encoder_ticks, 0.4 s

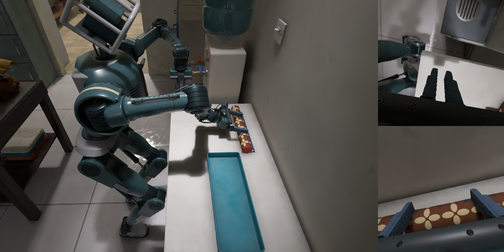R joints 99 -1 -137 91 -160 73 134, 603 -9 55, 95 -2 -30, -2 -100 0, 110. L joints 107 63 -104 137 96 -85 -18, 312 219 105, 1 0 -100, 100 -1 1, 15. Torso joints 319. Base. Camera 312 -829 752, 3 75 -66, 100 -4 0
3179,2040,494,3085,232,2882,3574,110,3269,2769,860,3604,3138,1079,1842,15,319,0,0,2048

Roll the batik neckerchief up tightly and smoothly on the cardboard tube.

3153,2029,484,2984,232,2806,3556,110,3269,2769,860,3603,3137,1079,1841,15,319,0,0,2048
